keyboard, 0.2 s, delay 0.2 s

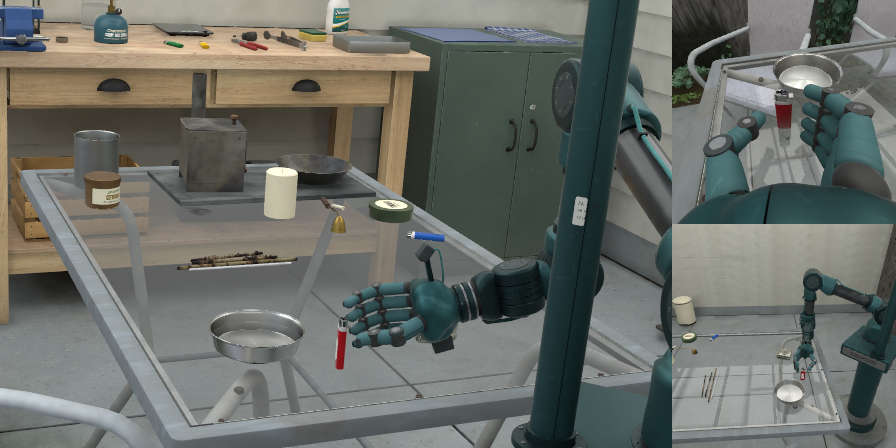R 91 642 1573, -94 29 -15, -16 0 99, 44, tips 0 -33 144, 35 30 146, 12 30 146, -12 30 146, -35 30 146. Camera 703, 2 29 96, 100 -8 0

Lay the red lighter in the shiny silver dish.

> a4 f1 s1 x1
